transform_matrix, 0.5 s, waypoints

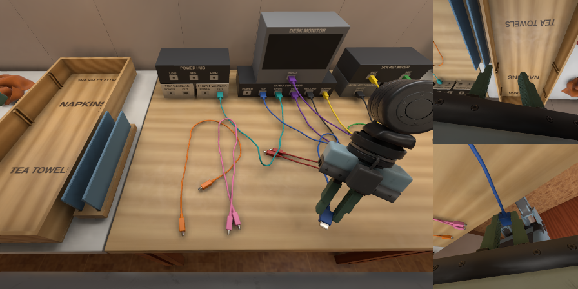R 323 -213 75, -43 25 -87, -50 -87 0, 19. L 461 389 236, 26 -7 -96, 26 97 0, 45. Base. Head 0 53. Camera 210 0 431, 60 0 -80, 0 -100 0
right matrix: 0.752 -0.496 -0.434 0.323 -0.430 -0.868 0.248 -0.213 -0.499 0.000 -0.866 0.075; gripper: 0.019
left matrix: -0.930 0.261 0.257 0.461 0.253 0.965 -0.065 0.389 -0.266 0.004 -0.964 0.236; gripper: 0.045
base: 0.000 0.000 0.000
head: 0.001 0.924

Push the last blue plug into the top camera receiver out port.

right matrix: 0.444 -0.859 -0.257 0.369 -0.746 -0.513 0.426 -0.146 -0.497 0.003 -0.868 0.109; gripper: 0.000
left matrix: -0.930 0.261 0.257 0.461 0.253 0.965 -0.065 0.389 -0.265 0.004 -0.964 0.235
head: 0.001 0.922
